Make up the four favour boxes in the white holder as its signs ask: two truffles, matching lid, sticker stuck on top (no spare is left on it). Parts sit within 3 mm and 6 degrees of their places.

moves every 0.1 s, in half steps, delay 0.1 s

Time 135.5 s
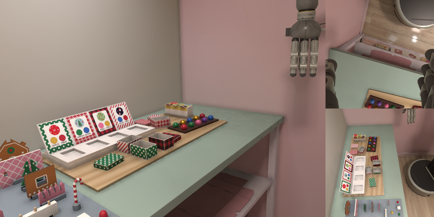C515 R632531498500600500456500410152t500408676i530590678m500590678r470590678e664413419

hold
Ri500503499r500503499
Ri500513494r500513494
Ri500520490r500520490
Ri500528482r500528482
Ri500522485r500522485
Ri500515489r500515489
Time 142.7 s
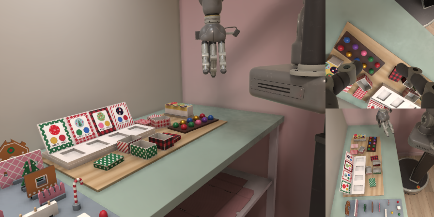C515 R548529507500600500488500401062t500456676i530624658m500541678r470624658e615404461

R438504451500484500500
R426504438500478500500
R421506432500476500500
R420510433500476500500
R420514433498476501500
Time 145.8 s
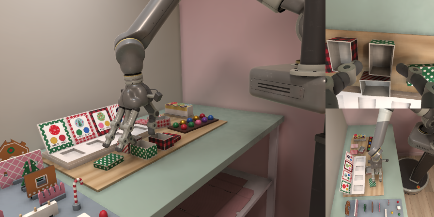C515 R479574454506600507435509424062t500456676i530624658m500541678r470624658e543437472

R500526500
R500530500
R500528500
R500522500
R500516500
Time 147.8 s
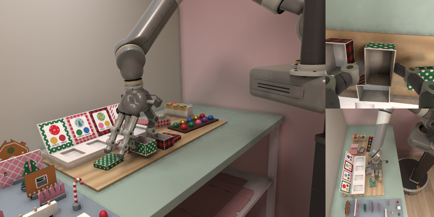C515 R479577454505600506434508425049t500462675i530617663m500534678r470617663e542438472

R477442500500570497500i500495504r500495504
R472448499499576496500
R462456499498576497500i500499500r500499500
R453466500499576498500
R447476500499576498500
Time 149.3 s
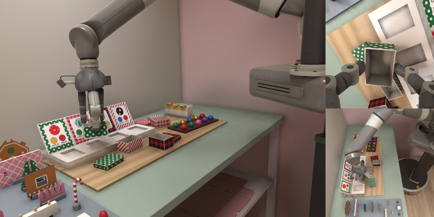C515 R440562453501599485472515595049t500462676i530608669m500534678r470608669e528450460

R443516498500578503500
R448520497500578503500e482526479
R452526496498574504500
R466536498498564504500
R479540498501552504500
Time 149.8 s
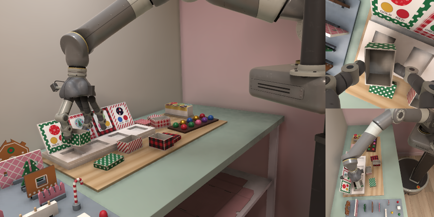C515 R425568452489598487543517588049t500462676i530608669m500534678r470608669e522458454

R492526499501530502500
hold
R501500502
hold
hold
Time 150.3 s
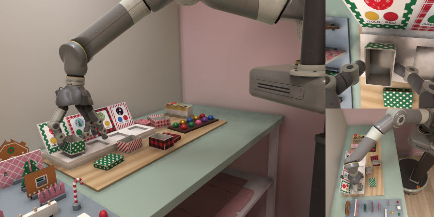C515 R422574452485598490564517575049t500462676i530608669m500534678r470608669e520461451

hold
R502500499501500502500
R501504494502500503500
R500506493504500502500
R500506497
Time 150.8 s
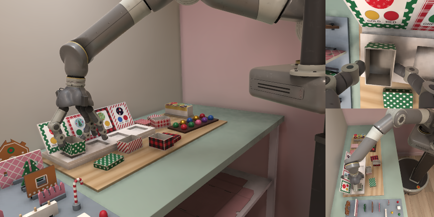C515 R422574451484598491563517575049t500462676i530608669m500534678r470608669e520460450

hold
R504504502
R506504501500500497500
R502508499502500493500
R496510498504500489500
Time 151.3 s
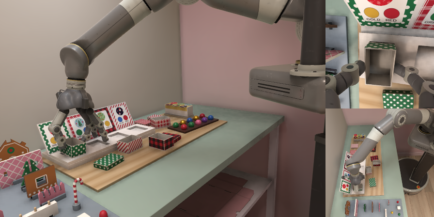C515 R422576451484598492564516576049t500462676i530608669m500534678r470608669e520461449

R493510498503500488500
R494506499502500489500
R497506500
R499506498
hold
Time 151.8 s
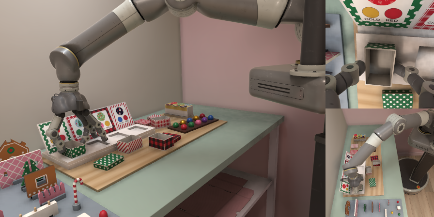C515 R421578451493600495565508576049t500462676i530608669m500534678r470608669e516470446

hold
Rt500502500m500497500
Rt500501500m500499500
R500498500t500499500m500501500
R501494502t500497500m500503500
R502474503500498500500t500496500m500504500
R509454508500496500500t500495500i500503498m500505500r500503498
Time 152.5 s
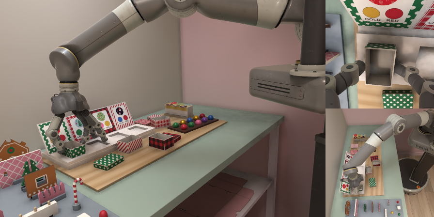C515 R421578451493600495565508576051t500461676i530608669m500536678r470608669e516470446

R524436525502486499500i500509494r500509494
R539432546502476499500i500511492m500503500r500511492
R552444563500472497500i500510492r500510492
R564464572500470497500i500508494r500508494
R568482577500470497500m500501500
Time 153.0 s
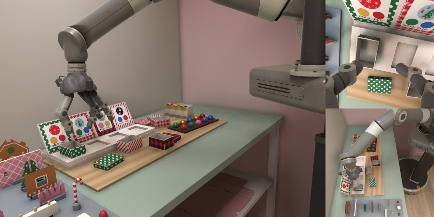C515 R429563460494600495552507585061t500457676i530618662m500541678r470618662e523455452

R569490578500470497500i500504497r500504497
R570496580503470498500
R570498580503472498500
R569498576500472497500
R568500577502472499500e542478549
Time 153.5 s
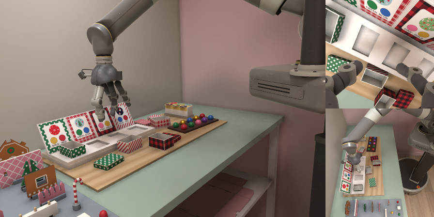C515 R448560482497600496525505597061t500456676i530624657m500541678r470624657e534443464

R570502580503472498500
R570500580503470498500
R569500578502470499500
R569498578502472499500
R569500578502472499500
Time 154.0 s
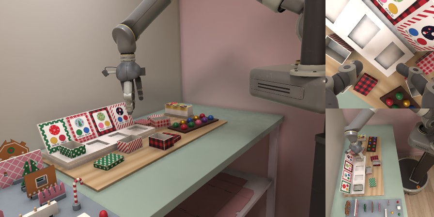C515 R468560503499600497497503600061t500456676i530624657m500541678r470624657e546437476

R569500578502472499500
R569504578502472499500
R567512575503472500500
R558536564503472500500
R546558551502474499500
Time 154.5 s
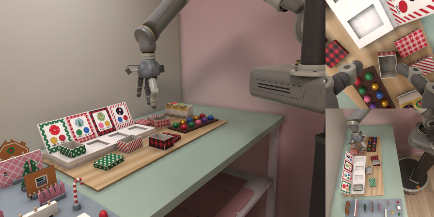C515 R487562525499600499469501595061t500456676i530624657m500541678r470624657e558435487

R526564531502480499500
R510554513503490500500
R504530502
hold
R500500500500500500500
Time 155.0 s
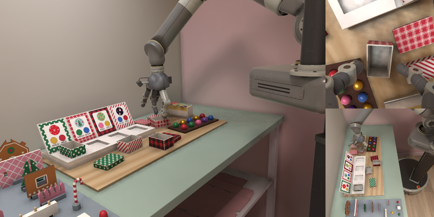C515 R493575532500600500455500589062t500456676i530624657m500541678r470624657e558442494

hold
hold
R500514500
R502530499
R500534500
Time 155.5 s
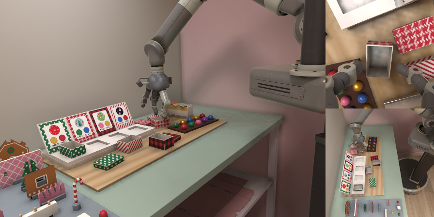C515 R493577532500600500455500589062t500456676i530624657m500541678r470624657e558443494

R500524500e497516510
R502512499e500508507
Re500502503
hold
hold
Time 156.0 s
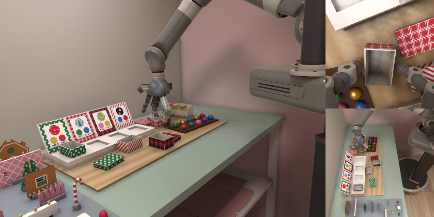C515 R493582532500600500455500589062t500456676i530624657m500541678r470624657e557446496

Rt500508500m500492500
Rt500502500m500497500
Rt500504499i500495505m500495499r500495505
Rt500505500i500501500m500495500r500501500
R500500500i500501499
Rr500502498
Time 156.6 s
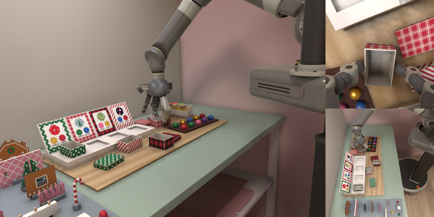C515 R493582532500600500455500589051t500461675i530623659m500536677r470623659e557446496

Rt500501500i500500499
Rt500502499i500498501m500495499r500497503
R499488498t500504499i500497502m500494499r500496504
R496466495500502500500i500498502r500495504
R488444487500510500500i500499500
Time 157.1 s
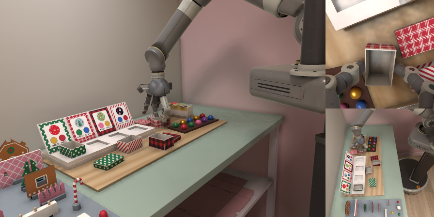C515 R493581532500600500455500589048t500462676i530616664m500534678r470621660e557446495

R476432471497524500500r500498502
R461438454497532500500i500501499
R447454440497536500500
R440472433497536500500
R437486430496534501500
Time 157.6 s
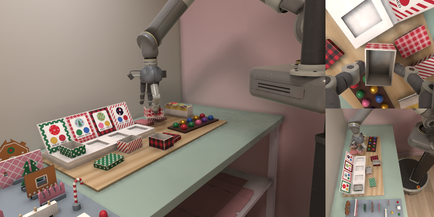C515 R485566522499600499477501597048t500463676i530611668m500534678r470616665e555437486

R439498428497534502500r500499501
R436502428497536502500
R435504426497536502500
R437506430500534503500e465514466
R439506428498534504500
